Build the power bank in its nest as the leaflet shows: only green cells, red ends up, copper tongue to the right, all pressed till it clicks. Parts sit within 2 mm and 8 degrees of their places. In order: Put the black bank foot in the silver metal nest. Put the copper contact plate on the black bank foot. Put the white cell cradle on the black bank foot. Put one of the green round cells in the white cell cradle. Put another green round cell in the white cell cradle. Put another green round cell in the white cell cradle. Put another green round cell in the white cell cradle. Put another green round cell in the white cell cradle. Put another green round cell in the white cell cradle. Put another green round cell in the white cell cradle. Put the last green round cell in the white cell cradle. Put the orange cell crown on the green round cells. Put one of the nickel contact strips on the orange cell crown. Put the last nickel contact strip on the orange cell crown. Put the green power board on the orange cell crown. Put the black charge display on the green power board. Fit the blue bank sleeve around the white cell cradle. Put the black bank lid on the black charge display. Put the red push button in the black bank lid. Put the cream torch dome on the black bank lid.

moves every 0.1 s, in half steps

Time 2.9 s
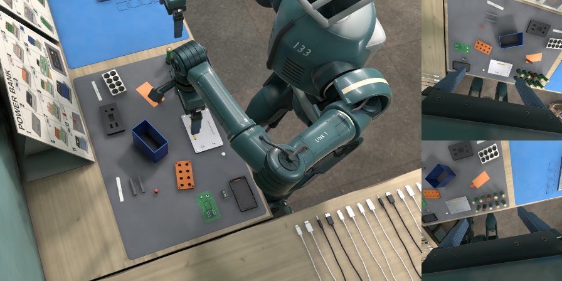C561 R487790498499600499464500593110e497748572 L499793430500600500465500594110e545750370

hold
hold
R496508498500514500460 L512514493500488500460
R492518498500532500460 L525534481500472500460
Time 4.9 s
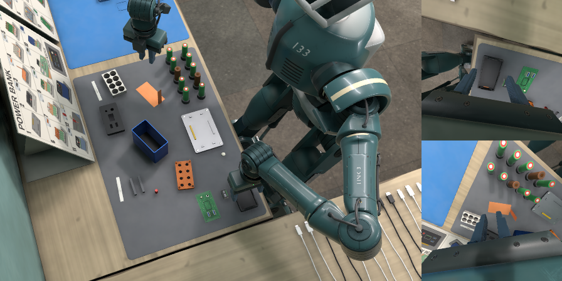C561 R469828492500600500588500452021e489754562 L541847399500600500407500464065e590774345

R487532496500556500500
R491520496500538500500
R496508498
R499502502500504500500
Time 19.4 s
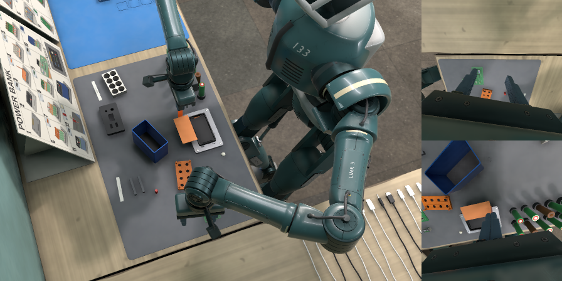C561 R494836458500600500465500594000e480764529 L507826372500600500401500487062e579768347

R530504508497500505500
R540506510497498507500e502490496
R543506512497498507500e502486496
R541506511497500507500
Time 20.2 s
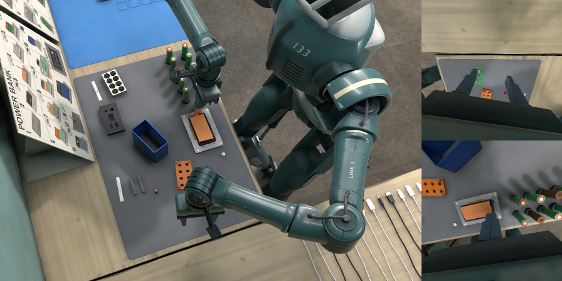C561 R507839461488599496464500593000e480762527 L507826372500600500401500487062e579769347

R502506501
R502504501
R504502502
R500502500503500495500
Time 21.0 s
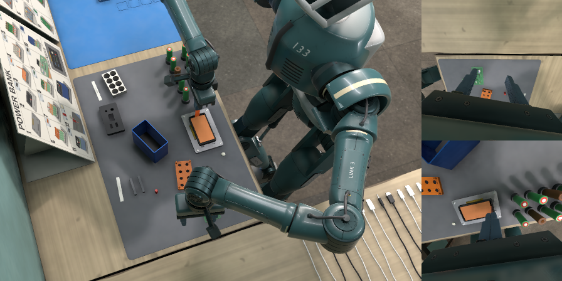C561 R507840461499600499464500593000e480764528 L507826372500600500401500487062e579769347

R496508498
R500508500
R500508500
hold
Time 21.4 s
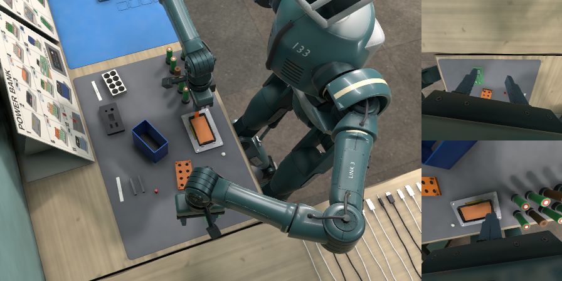C561 R506842461500600500464500593000e480765528 L507826372500600500401500487062e579769347

hold
R500502500
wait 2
R500502500500500500540
R500500500501500498540
R500498500501500498540
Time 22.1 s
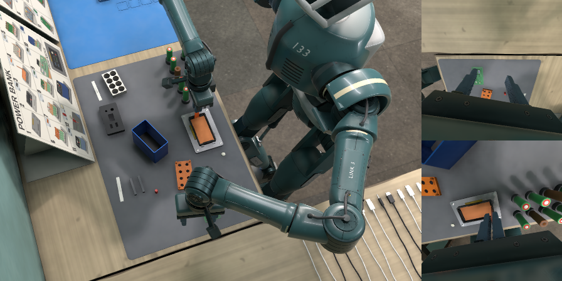C561 R506842461500600500464500593010e480766528 L507826372500600500401500487062e579769347

R500490500500500500540
R500474500500500500539
R497460501500502500500
R486458506500508500500
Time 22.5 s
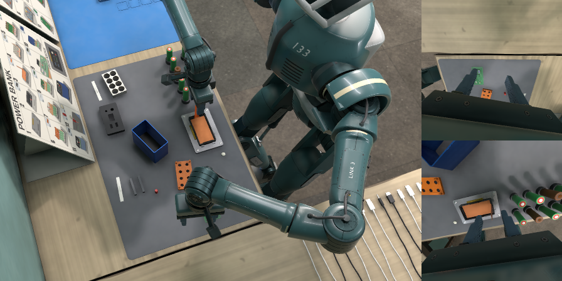C561 R506837461500600500465500594046e480763529 L507826372500600500401500487062e579769347

R470464512500518500500
R441480525502538501500
R418498536502554501500e504498555
R403514544500564500500e506504561
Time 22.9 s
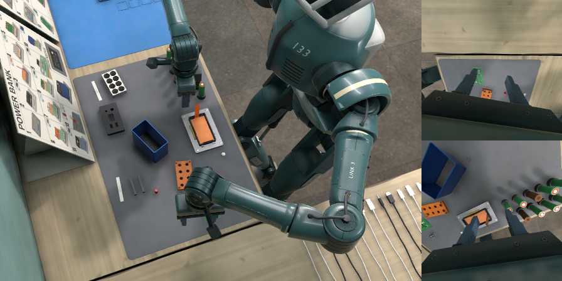C561 R494832466500600500491500600058e481761538 L507826372500600500401500487062e579769347

R399526544500566500500e506512552
R398536546502568501500
R400538545502568501500
R398536546501568503500
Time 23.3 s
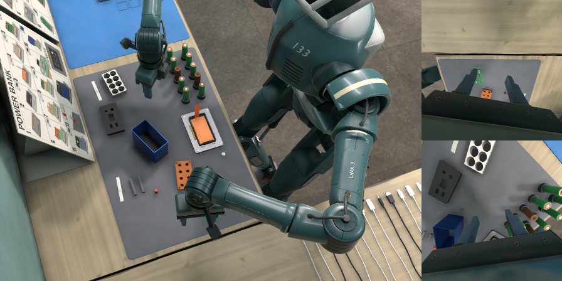C561 R472839476501600500542500591058e482765548 L507826372500600500401500487062e579769347

R398536546501566503500
R401534543499564502500
R407532542499560502500
R430526531502546501500
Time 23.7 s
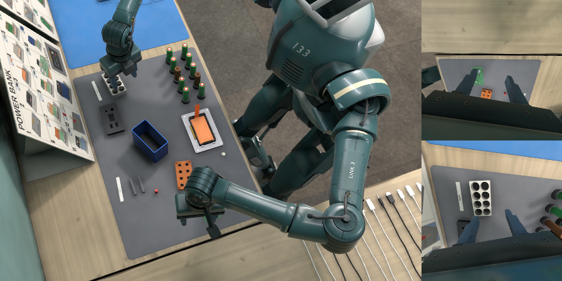C561 R449846486500600500580500560058e482770551 L507826372500600500401500487062e579769347

R456516519502530501500
R480506506499514502500
R495502502
hold
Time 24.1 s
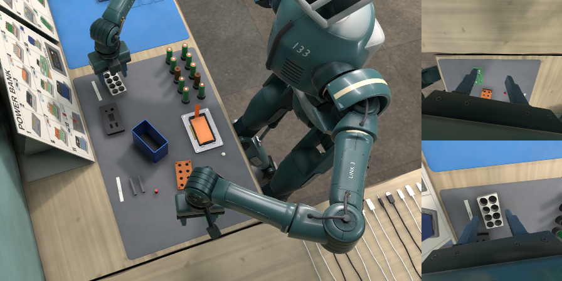C561 R443848489500600500588500547058e482772550 L507826372500600500401500487062e579769347

hold
hold
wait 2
R499510497
R499520497
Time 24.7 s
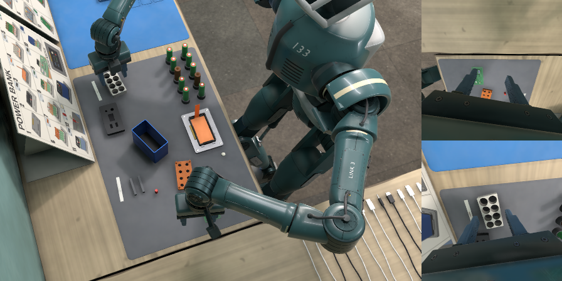C561 R443849488500600500588500548058e482772549 L507826372500600500401500487062e579769347

R500524500e496506489
R500522500502498501500
hold
R500504500500500500500
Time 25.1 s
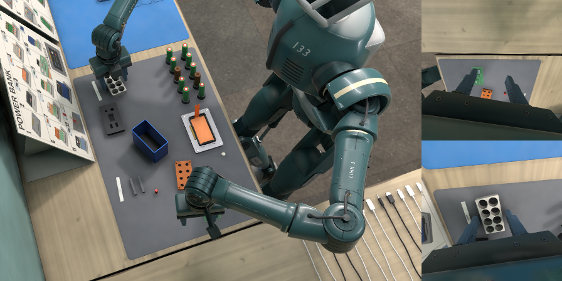C561 R443853488500600500587500549058e481773548 L507826372500600500401500487062e579768347

hold
hold
R500500500500500500477
hold
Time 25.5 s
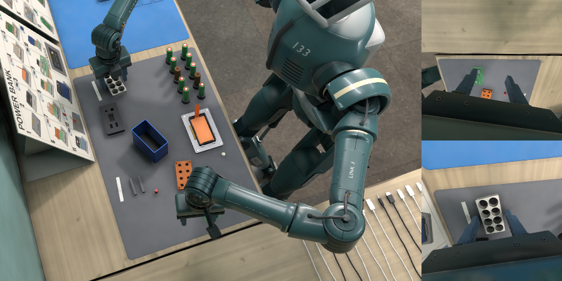C561 R443853488500600500588500548053e481773548 L507826372500600500401500487062e579768347

hold
hold
R500498500
R500480500
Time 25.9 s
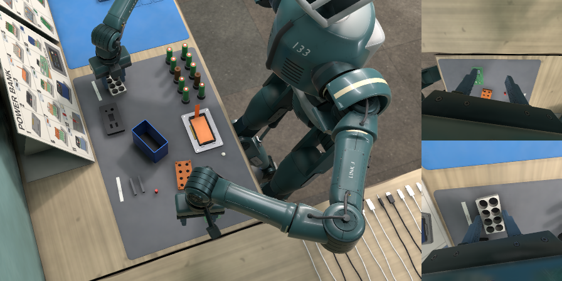C561 R443853488500600500588500548044e481773548 L507826372500600500401500487062e579768347

R502462496
R516458485
R534464472500502500500
R557462452500506500500
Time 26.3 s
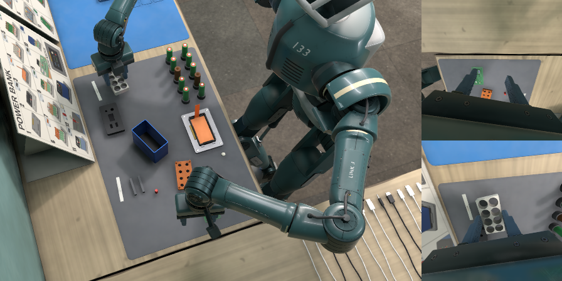C561 R447845485500600500588500548044e482769549 L507826372500600500401500487062e579768347

R576456434500506500500
R586454428500506500500e497466465
R586456428501506498500
R588464427501506498500
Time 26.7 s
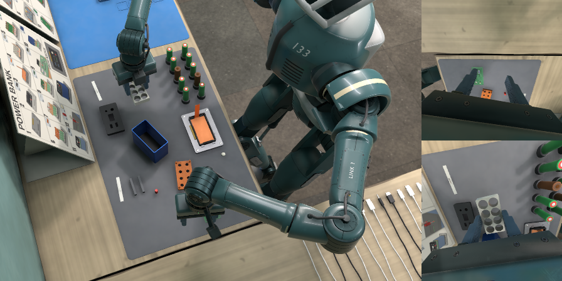C561 R465836470500600500590500543044e481763541 L507826372500600500401500487062e579769347

R592474424498508499500
R593488423498508499500
R593496423498506499500
R587500426500506500500e506490419
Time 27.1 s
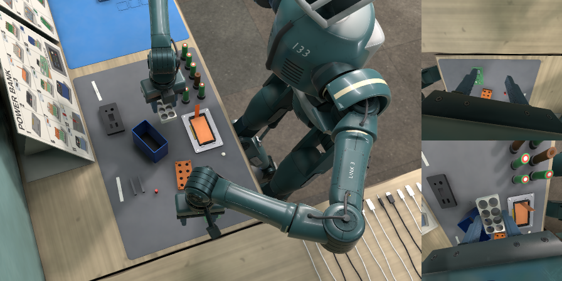C561 R486832453500600500592500538044e480760526 L507826372500600500401500487062e579769347

R578506435500506500500
R555528455
R533550474498502499500
R515554487
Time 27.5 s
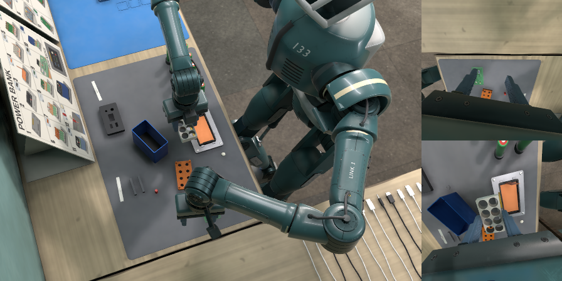C561 R498838443500600500593500535044e482762513 L507826372500600500401500487062e579769347

R504546495
R501528498
hold
hold
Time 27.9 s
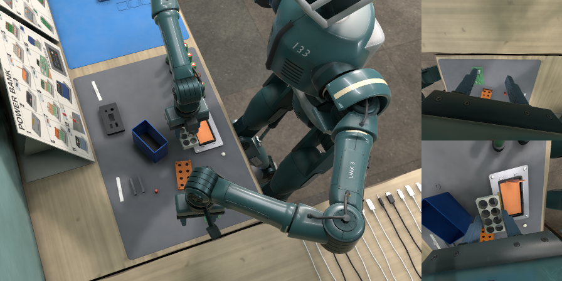C561 R499845442500600500594500535044e482766511 L507826372500600500401500487062e579769347

hold
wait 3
R515504510499500502500
R531506519497500505500
R543506525497500507500
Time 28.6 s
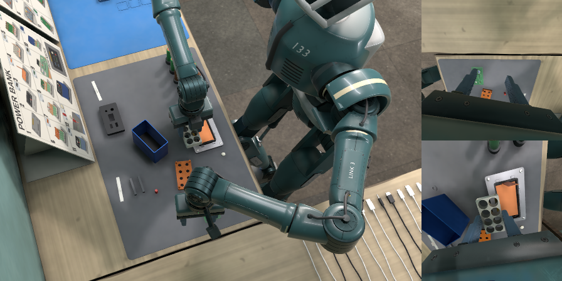C561 R502845444498600499594502535044e482765512 L507826372500600500401500487062e579769347

R545508526498500508500
R536508526498498508500
R522508524497498505500
R509506513497500507500e503488499
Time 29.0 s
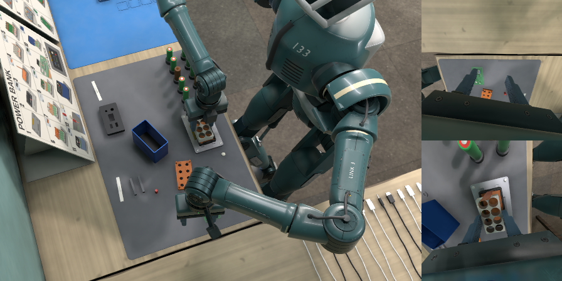C561 R510847450492600497593508536044e482764513 L507826372500600500401500487062e579769347

R503506504496500509500e504488491
R502508501498500508500e503496490
R502508501e501502494
R504506502e498504499
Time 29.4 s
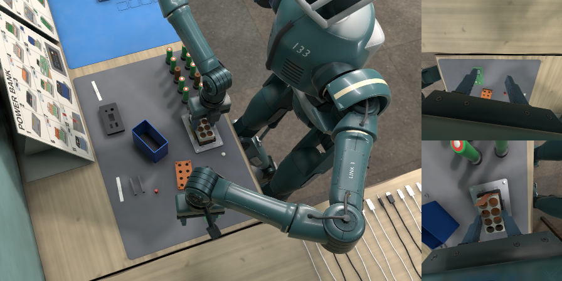C561 R511849451487599495592514536044e482763511 L507826372500600500401500487062e579769347

R504502502501500498500
R502502501503500493500
R500502500504500487500
R500502500506500483500
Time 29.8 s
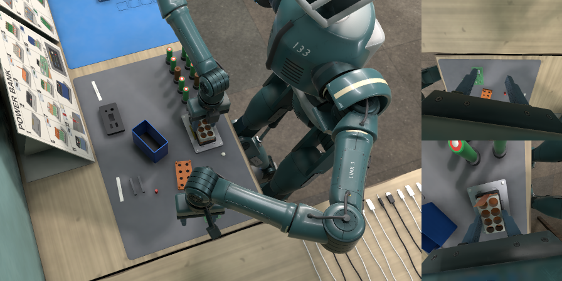C561 R511849451492600497593508536044e482764512 L507826372500600500401500487062e579768347

R498504499505500485500
R498506499503500490500
R498508499
R497508501
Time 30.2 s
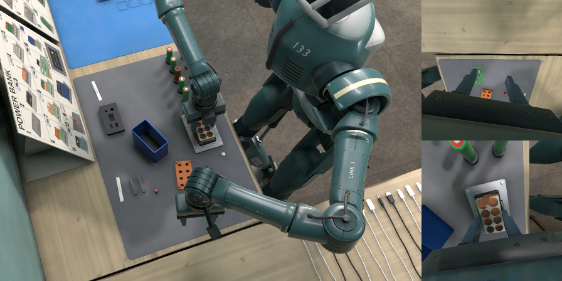C561 R511850451500600500593500536044e481767513 L507826372500600500401500487062e579768347

R497508501
hold
hold
hold
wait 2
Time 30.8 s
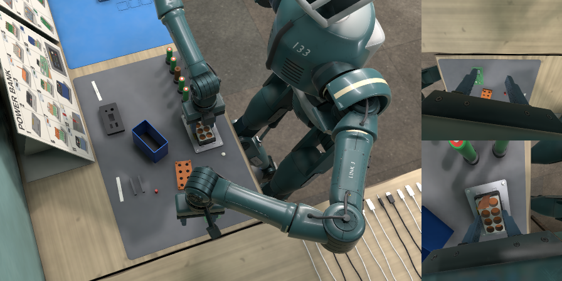C561 R510851451500600500593500536044e481767513 L507826372500600500401500487062e579768347

R500500500500500500511
hold
R500496500
R500490500
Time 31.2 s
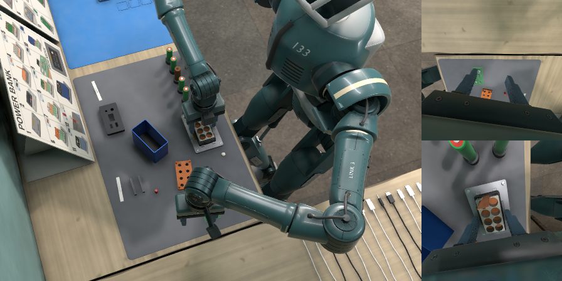C561 R510851451500600500593500536055e481767514 L507826372500600500401500487062e579768347

R500474500
R500456500
R500432500
R498418504
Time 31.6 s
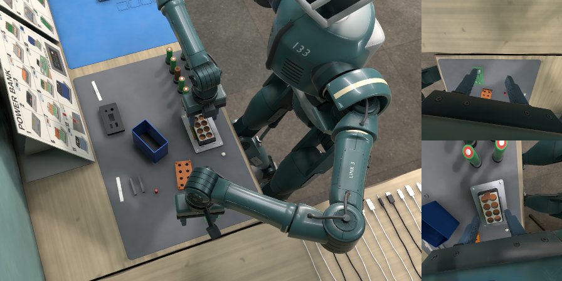C561 R510839451500600500593500536055e481762516 L507826372500600500401500487062e579768347

R499436524
R500464551
R499484581e500480578
R498496601e503484599
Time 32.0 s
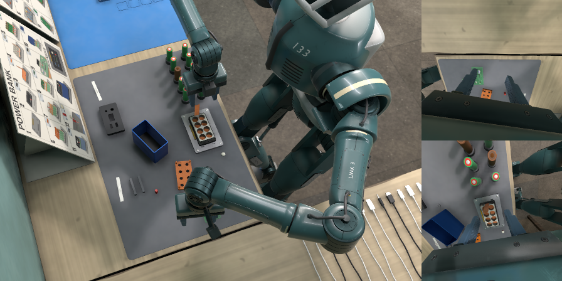C561 R510832464500600499593500536055e481755528 L507826372500600500401500487062e579769347

R500502598502502501500
R500506578
R499518548
R499526524
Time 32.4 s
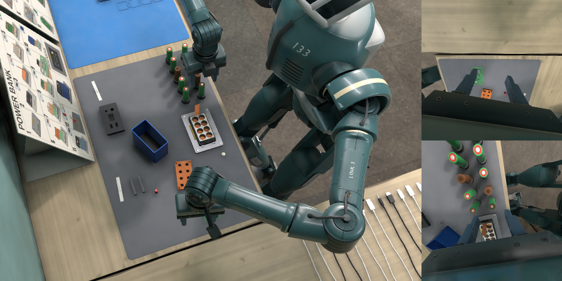C561 R510834479500600500594500535055e483755545 L507826372500600500401500487062e579769347

R500520509
hold
hold
hold
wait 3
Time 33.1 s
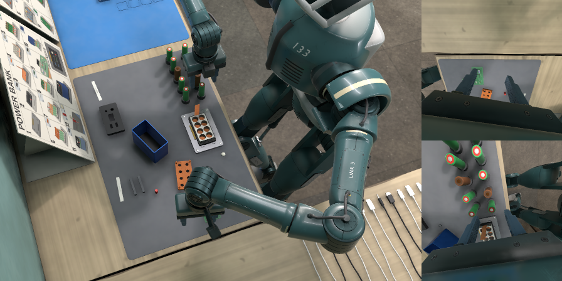C561 R510836480500600500594500535055e483757545 L507826372500600500401500487062e579769347

R502512501500500500471
R502526501
R502532501
R500528500
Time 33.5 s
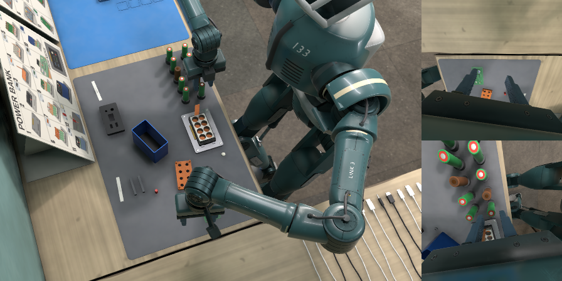C561 R510841480500600500594500535030e482760544 L507826372500600500401500487062e579769347

R500518500
hold
hold
hold
R500500500498500499483
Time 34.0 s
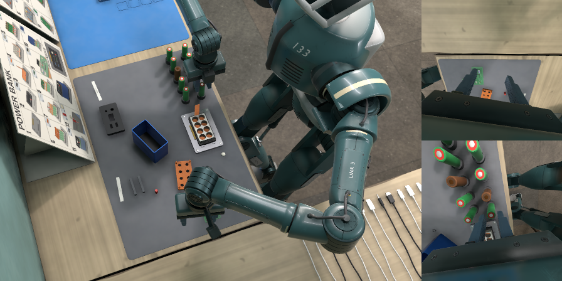C561 R510843480500600500594500535026e481761543 L507826372500600500401500487062e579769347

hold
hold
hold
R500490500
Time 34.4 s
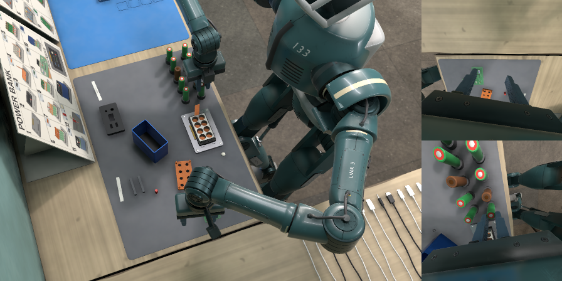C561 R510842480500600500594500535017e481761544 L507826372500600500401500487062e579769347

R500470500
R499446493
R496420480e512450494
R494410466
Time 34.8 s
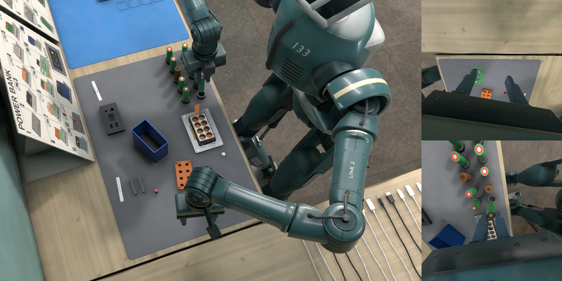C561 R510828477500600500594500535017e483754545 L507826372500600500401500487062e579769347

R495420455
R491442440
R488470423
R489494421
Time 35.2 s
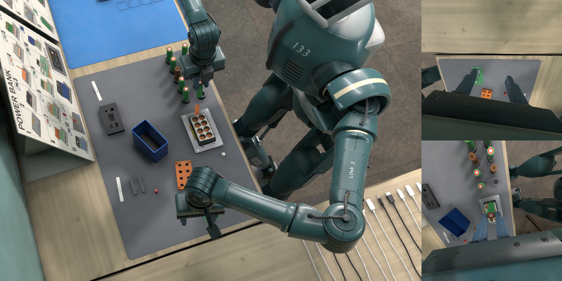C561 R508818462500600500594500535017e484748534 L507826372500600500401500487062e579768347

R491512431
R495534451
R498562472e496524462
R499568488
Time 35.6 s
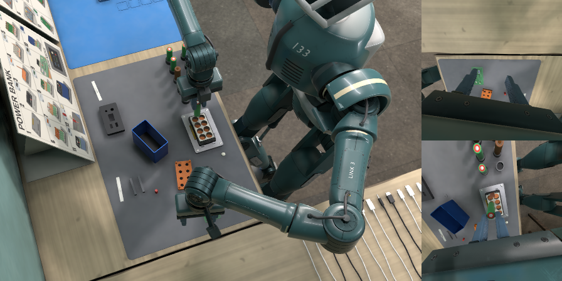C561 R507828453500600500594500535017e483752522 L507826372500600500401500487062e579769347

R500556496
R498534499
hold
R500502500
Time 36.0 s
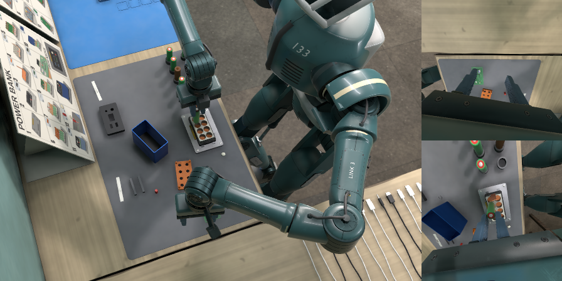C561 R507834453500600500594500535017e482756520 L507826372500600500401500487062e579769347

hold
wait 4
R497504512
R495510520
R495514515
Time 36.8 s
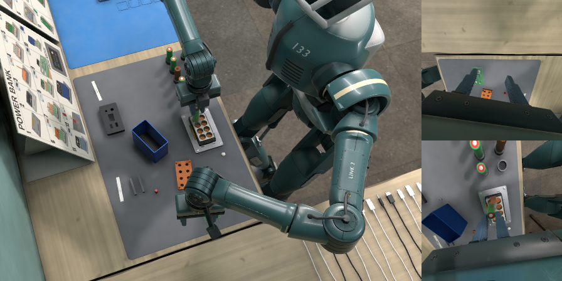C561 R506835455500600500594500535017e482756522 L507826372500600500401500487062e579769347

R497518505
R500524500
R500528500502500501500
R500518500
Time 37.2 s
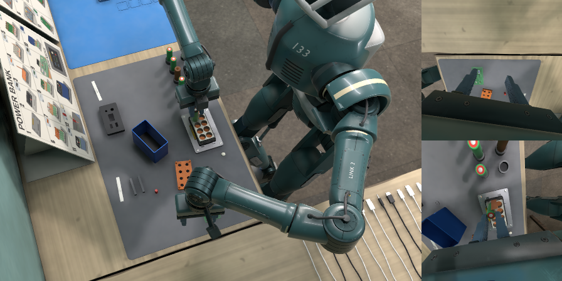C561 R506840456500600500594500535017e481759522 L507826372500600500401500487062e579769347

hold
hold
hold
hold
R500502500498500499510
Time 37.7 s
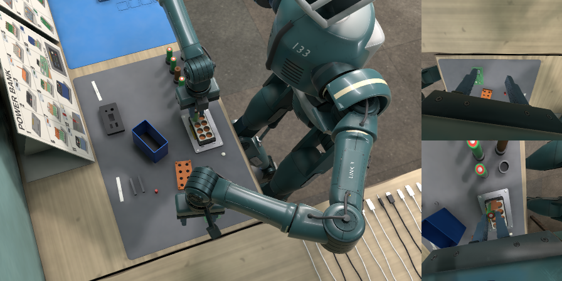C561 R506840456500600500594500535018e481759521 L507826372500600500401500487062e579769347

R500502500498500499509
R500498500500500500500
R500490500
R500474500
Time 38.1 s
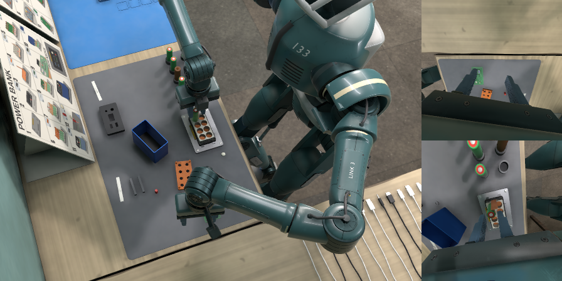C561 R506839456500600500594500535026e481759522 L507826372500600500401500487062e579769347

R498462504500496500500
R496464513500484500500
R491472527500470500500
R485484546500450500500
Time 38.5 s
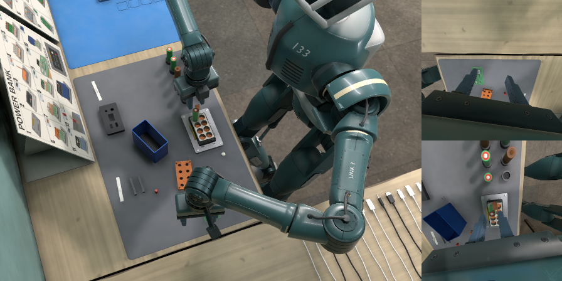C561 R504832460500600500586500551026e481755527 L507826372500600500401500487062e579769347

R479496561500434500500e501500567
R479506566501430498500e503504572
R481510558501434498500
R486518542500450500500
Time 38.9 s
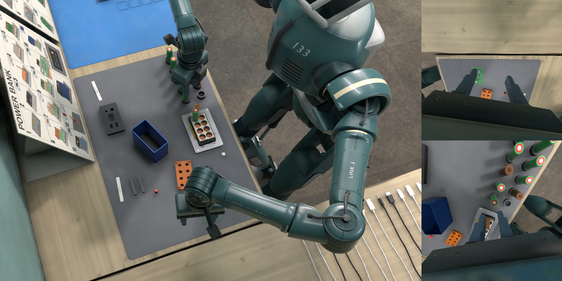C561 R500833473500600500551500586026e482757542 L507826372500600500401500487062e579769347

R492524530500466500500
R497516516502482501500
hold
R498500499500500500500
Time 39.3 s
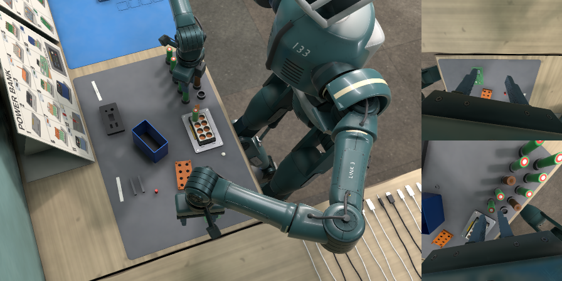C561 R499836476500600500541500591026e482759546 L507826372500600500401500487062e579769347

hold
hold
hold
hold
R502514501
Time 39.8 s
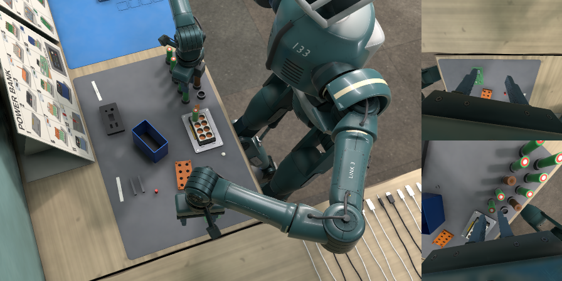C561 R499836476500600500541500591026e482759546 L507826372500600500401500487062e579769347

R504526502
R502530501
R500528500
R502518501
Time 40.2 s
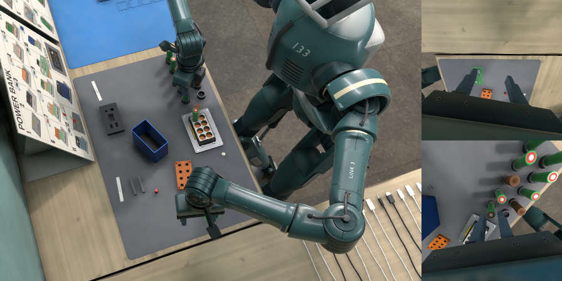C561 R500842476500600500541500591026e481762545 L507826372500600500401500487062e579769347

R500506500
hold
hold
R500500500500500500483
hold
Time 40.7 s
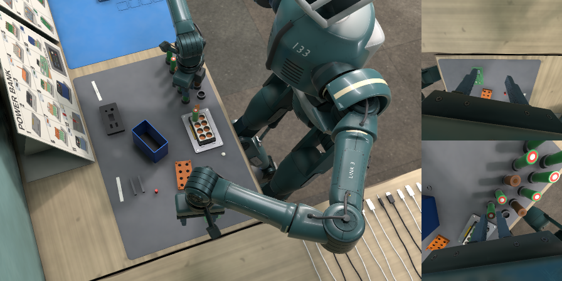C561 R499843476500600500541500591018e481763545 L507826372500600500401500487062e579769347

hold
hold
R500496500
R500480500
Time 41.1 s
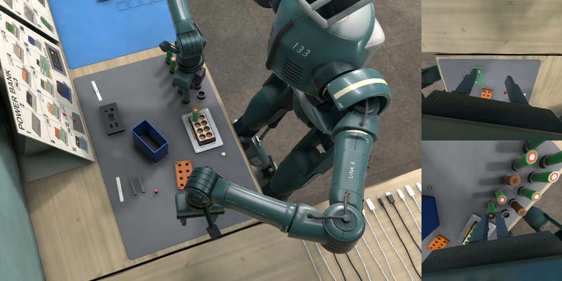C561 R500842476500600500541500591017e481763545 L507826372500600500401500487062e579769347

R501458498
R507430490e508460497
R514410480e510446489
R521412470e509450478
